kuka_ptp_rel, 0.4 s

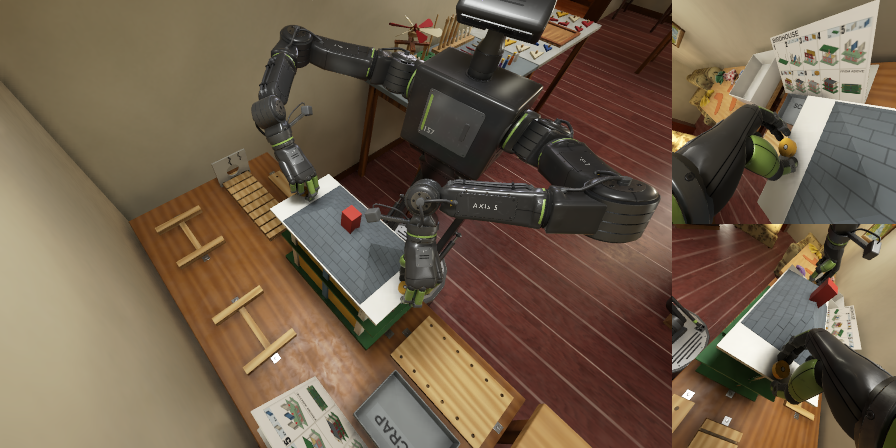R joints 106 54 -107 95 128 -61 -55, 473 -189 300, 2 0 -100, 7 100 0, 35, tips 15 22 124, 23 72 126, 6 72 125, -10 41 66, -21 39 59. L joints 115 32 -116 106 74 -91 119, 509 189 298, 0 0 -100, -67 -74 0, 35, tips 15 -22 124, 23 -72 125, 6 -72 125, -10 -40 66, -22 -39 60. Torso joints 457. Base. Camera 833 248 939, -43 -38 -82, -69 72 4

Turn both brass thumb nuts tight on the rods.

R: PTP_REL {A1 -5.14, A2 -14.51, A3 4.76, A4 -19.69, A5 5.18, A6 -30.05, A7 -40.22}
L: PTP_REL {A1 -1.47, A2 -11.92, A3 -3.27, A4 -20.13, A5 20.73, A6 -12.88, A7 28.38}
L: GRIP(34.9)
